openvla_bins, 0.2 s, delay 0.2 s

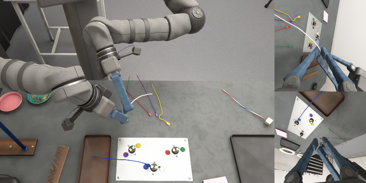R -54 76 748, 41 37 84, -71 -45 54, 16. L -29 49 759, 37 93 6, 1 6 -100, 3. Camera 805, 0 -57 -82

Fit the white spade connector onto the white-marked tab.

119 130 133 118 112 114 34 128 128 128 128 128 128 1
